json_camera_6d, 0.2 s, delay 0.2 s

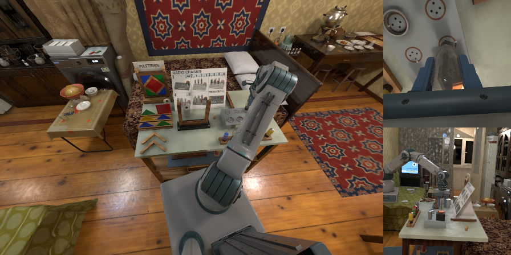R 411 -178 906, -1 59 81, 12 -80 59, 35. Base. Camera 767, 0 -59 -81
{"arm": {"position": [0.411, -0.178, 0.906], "rotation": [-0.993, -0.098, 0.065, 0.117, -0.800, 0.588], "gripper": 0.035}, "base": [0.000, 0.000, 0.000]}

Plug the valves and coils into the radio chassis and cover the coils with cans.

{"arm": {"position": [0.412, -0.171, 0.916], "rotation": [-0.993, -0.097, 0.066, 0.118, -0.801, 0.587], "gripper": 0.025}, "base": [0.000, 0.000, 0.000]}
